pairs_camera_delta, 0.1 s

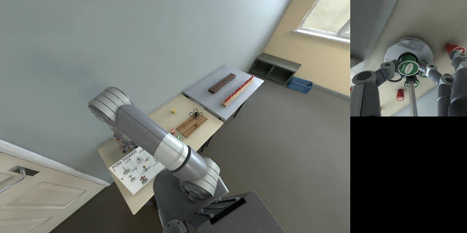R -329 228 965, -1 47 88, -96 -24 12, 34, tips 0 -30 175, 30 95 176, 0 27 177, -30 98 175. Base. Camera 1818, 0 -62 -78

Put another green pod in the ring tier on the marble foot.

position x=+1 y=+2 z=+2 rotation rx=+0.1 ry=-0.1 rz=+0.1 grip=-15 thumb thumb_x=+0 thumb_y=+9 thumb_z=-3 index index_x=+0 index_y=+0 index_z=+0 middle middle_x=+0 middle_y=-14 middle_z=-4 ring ring_x=+0 ring_y=+0 ring_z=+0 | base forward=+0 left=+0 turn_left=+0.0
